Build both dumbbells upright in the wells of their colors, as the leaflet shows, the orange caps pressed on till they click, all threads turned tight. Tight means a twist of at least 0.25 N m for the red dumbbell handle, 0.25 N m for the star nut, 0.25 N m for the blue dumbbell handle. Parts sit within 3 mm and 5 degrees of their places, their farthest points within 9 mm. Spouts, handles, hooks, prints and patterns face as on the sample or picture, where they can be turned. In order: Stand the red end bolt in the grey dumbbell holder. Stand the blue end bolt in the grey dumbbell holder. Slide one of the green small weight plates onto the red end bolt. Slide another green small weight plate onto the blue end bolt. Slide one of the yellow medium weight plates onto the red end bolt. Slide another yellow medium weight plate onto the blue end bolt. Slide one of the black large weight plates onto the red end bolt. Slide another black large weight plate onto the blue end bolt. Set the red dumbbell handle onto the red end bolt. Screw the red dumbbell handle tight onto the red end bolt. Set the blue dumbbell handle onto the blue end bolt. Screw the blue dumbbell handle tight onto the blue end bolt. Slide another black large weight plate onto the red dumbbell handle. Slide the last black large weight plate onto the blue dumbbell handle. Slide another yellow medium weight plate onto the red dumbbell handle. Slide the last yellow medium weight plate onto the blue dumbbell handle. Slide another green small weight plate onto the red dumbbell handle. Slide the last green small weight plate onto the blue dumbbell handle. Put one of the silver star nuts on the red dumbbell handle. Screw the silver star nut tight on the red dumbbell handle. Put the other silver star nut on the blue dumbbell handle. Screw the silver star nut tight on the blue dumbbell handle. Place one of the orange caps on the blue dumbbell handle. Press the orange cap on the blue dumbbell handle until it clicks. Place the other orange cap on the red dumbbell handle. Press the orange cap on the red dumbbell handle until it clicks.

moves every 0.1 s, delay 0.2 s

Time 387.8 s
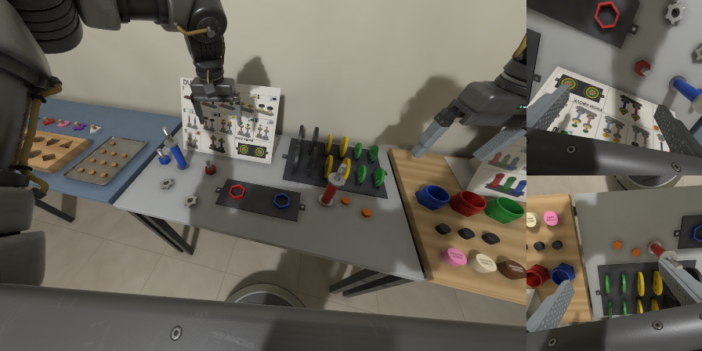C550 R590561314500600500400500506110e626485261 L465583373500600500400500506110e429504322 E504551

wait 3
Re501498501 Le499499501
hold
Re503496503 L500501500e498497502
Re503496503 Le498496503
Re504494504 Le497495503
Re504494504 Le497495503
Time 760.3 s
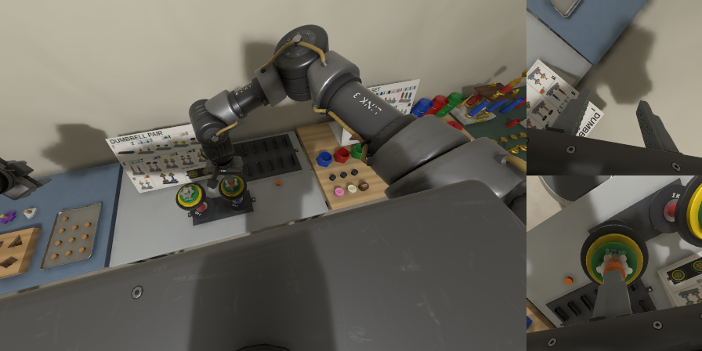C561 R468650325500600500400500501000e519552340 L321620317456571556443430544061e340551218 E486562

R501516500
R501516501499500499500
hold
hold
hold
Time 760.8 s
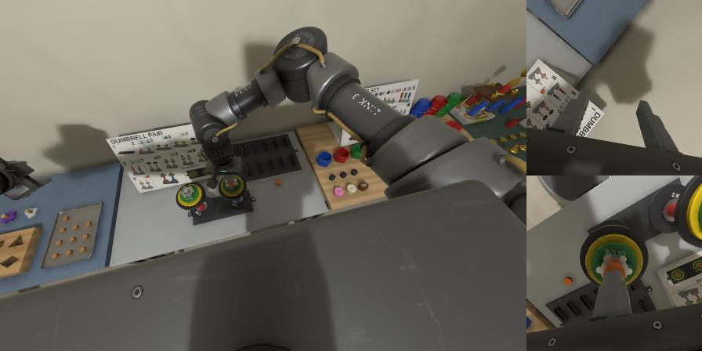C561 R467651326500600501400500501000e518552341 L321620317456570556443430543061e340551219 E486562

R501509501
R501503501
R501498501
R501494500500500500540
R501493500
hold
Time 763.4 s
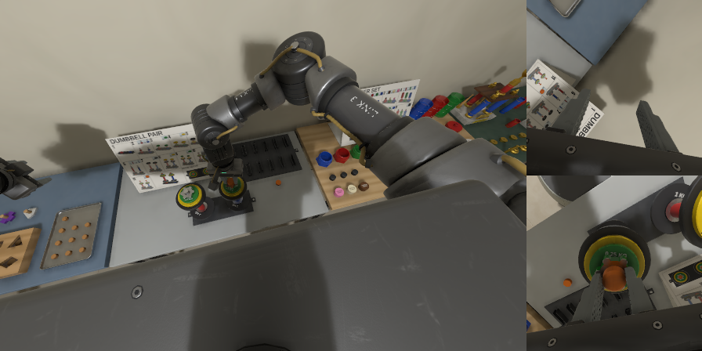C561 R468653325500600500400500501028e518554339 L321620317456571556443430544061e341551218 E486562

R500497500500500500496
R500494500500500500509
hold
hold
hold
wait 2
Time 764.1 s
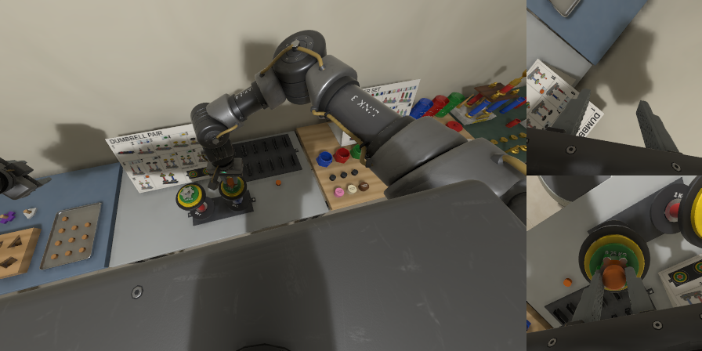C561 R468652325500600500400500501028e519553339 L321620317456571556443430544061e340551218 E486562

hold
hold
hold
R501498500500500500515
hold
hold
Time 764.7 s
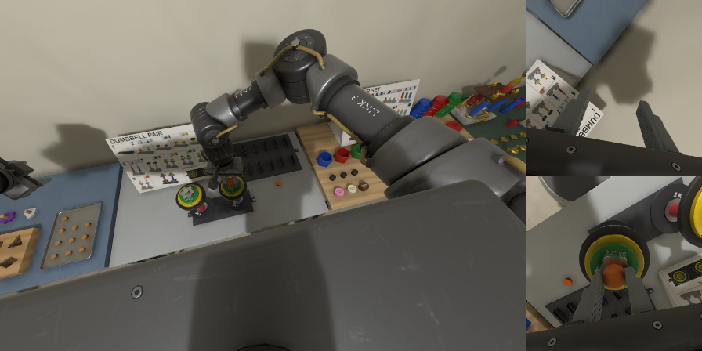C561 R468652325500600500400500501028e519553339 L321620317456571556443430544061e341551218 E486562

hold
hold
hold
R502488500
R506477501500502500500
R520474508500508500500
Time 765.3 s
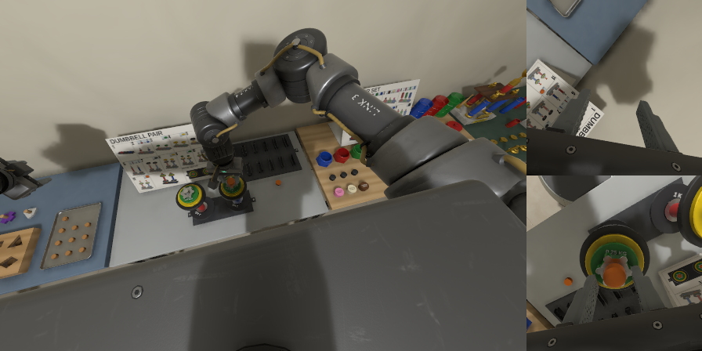C561 R468650325500600500400500501043e519552340 L321620317456571556443430544061e341551218 E486562

R536483513500514500500
R548495519500518500500
R551508521500519500503
R550519523499519500500
R545526522500519500500
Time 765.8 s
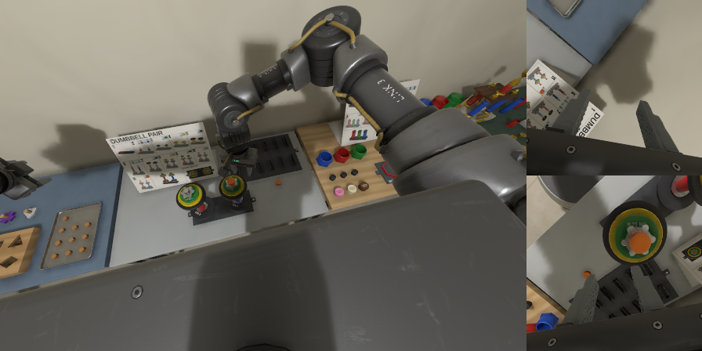C561 R485644332500600500403500524044e537548347 L321620317456571556443430544061e340551218 E486562

R541532521500519500500
R537537520500520500500
R533541520500520500500
R529544519500519500500
R525547517500519500500
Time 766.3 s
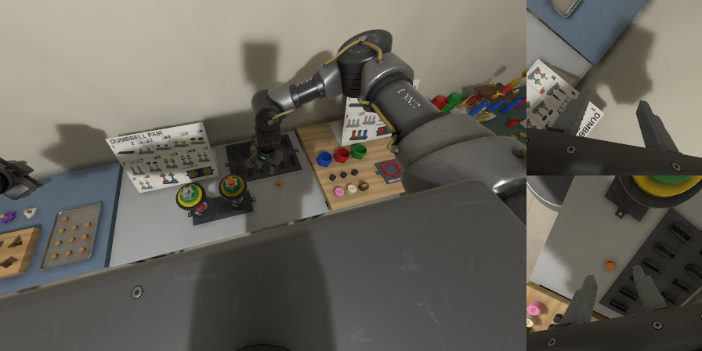C561 R505661343500600500417500555046e557560349 L321620317456571556443430544061e340551218 E486562

R521549515501519500500
R518551514501519500500
R515552512501519500500
R512552511500519500500
R511551509500518501500
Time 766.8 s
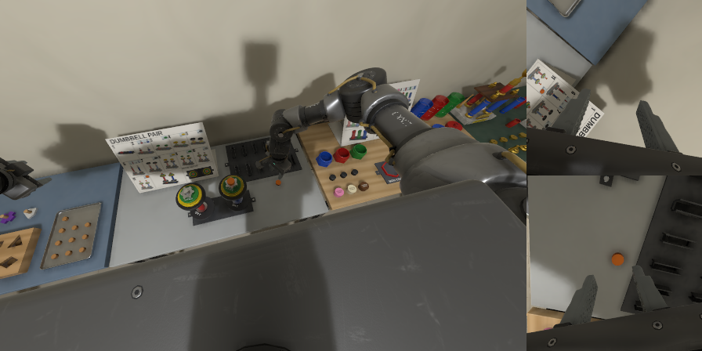C561 R515686351501600500439501579046e562578345 L321620317456571556443430544061e340551218 E486562

R508543507501515501500
R507534505501511500500
R503519503501506500500
hold
hold
